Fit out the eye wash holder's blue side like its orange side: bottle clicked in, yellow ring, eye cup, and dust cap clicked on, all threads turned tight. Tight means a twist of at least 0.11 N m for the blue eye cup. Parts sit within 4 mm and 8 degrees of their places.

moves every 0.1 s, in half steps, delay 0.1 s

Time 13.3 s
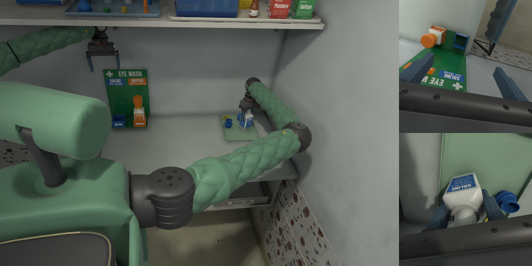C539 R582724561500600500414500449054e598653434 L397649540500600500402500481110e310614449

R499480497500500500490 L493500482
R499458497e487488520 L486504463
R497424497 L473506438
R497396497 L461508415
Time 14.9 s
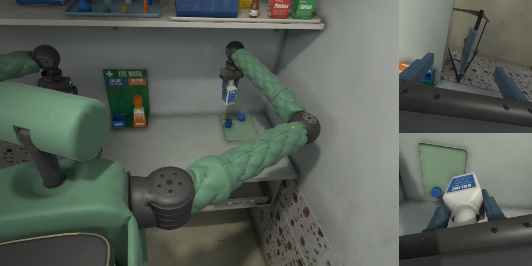C539 R543671544501600501409501458053e600639432 L367661471500600500402500481110e259623407

R392476472499506502500e469490541 L470510430
R392478472500506500500 L481504454
R395482475500506500500 L492500479
R394486477499506502500
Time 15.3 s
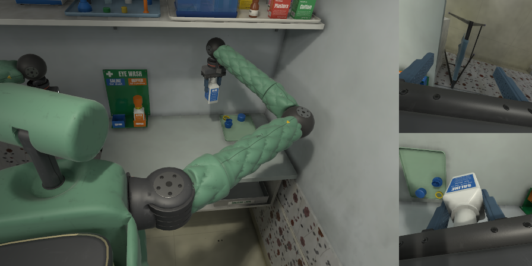C539 R520667539501600501408501462053e594637439 L363663460500600500402500481110e254625399

R392488476499506502500e456492550 L499498497
R394488477500506500500
R389486479500506500500
R391488480500506500500
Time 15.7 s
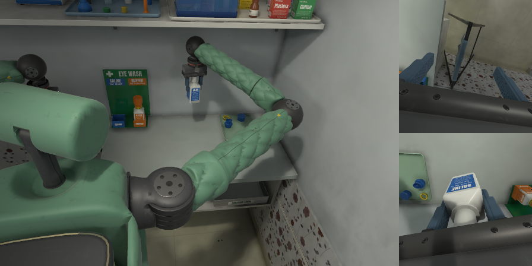C539 R499666535500600500406500466053e588636446 L363663460500600500402500481110e254625399

R392492482500506500500e436494559
R390496486500506500500e432492559
R391498489500506500500e427496560
R389500490500506500500e426500557
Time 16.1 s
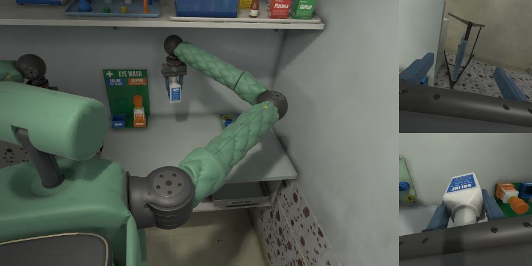C539 R473666533501600500404501471053e574634460 L363663460500600500402500481110e254624399

R390502491500506500500e423500555
R393504494500506500500e419500554
R392508498502506501500e415502552
R390510501502506501500e406506554
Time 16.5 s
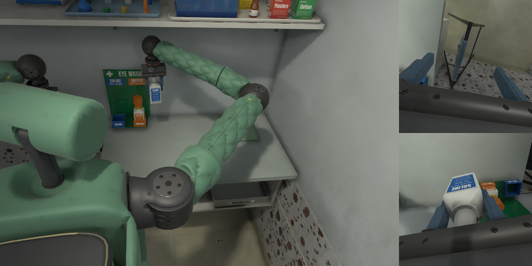C539 R449668532500600500403500475053e558633471 L362663460500600500402500481110e254625399

R395514506500506500500e406510550
R395518510499506502500e403510546
R397526515500506500500e397514544
R400526519502506501500e400514539
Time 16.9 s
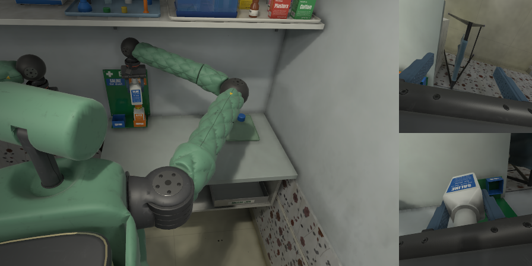C539 R429672535500600499402500479053e544634478 L362663460500600500402500481110e254625399

R406534524502506501500e402516533
R412544531502506501500
R424552538502506501500
R437562544
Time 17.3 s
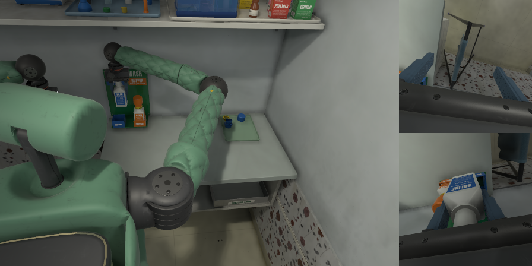C539 R406683543501600500401501484053e519638487 L362663460500600500402500481110e254625399

R456572544500504500500
R474578539e440542511
R491562525
R500542511
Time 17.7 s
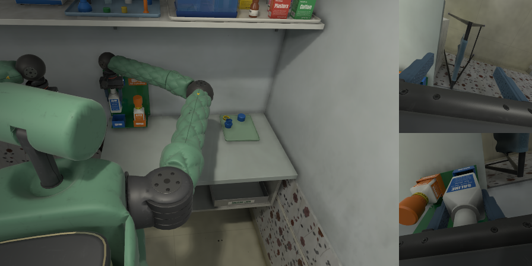C539 R398698550501600499401501486053e510644489 L362663460500600500402500481110e254625399

R504518502
hold
hold
R504496500
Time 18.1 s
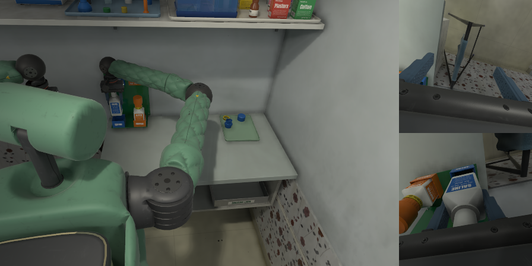C539 R398702551501600500401501486054e509647489 L362663460500600500402500481110e254625399

hold
hold
hold
R507496499 L506494496
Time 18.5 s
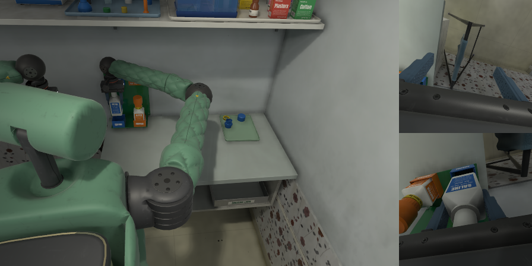C539 R398702551501600500401501486055e509647489 L362663460500600500402500481110e254625399

R507496499
hold
hold
R503510499
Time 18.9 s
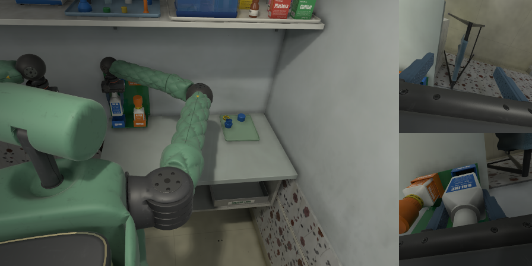C539 R399702551501600500401501486056e510647489 L362663460500600500402500481110e254624399

R503526497501502503500
R503542497
R503548499e481528503
R501544498
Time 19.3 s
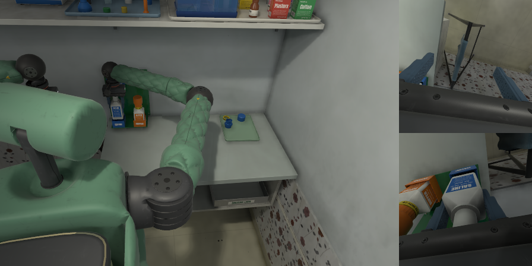C539 R399710551500600500401500487056e510651489 L362663460500600500402500481110e254624399

R501532498
R503526497
R503524497
R503522497
